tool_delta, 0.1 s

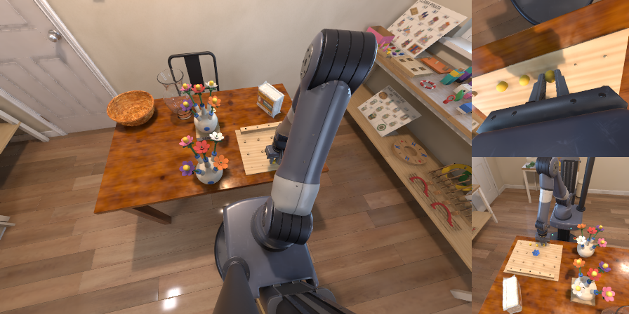R 195 704 389, 0 100 0, -98 0 -18, 20. Base. Head -8 60. Camera 745, 0 86 50, 100 0 0

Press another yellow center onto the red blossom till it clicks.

R500526464500500500480
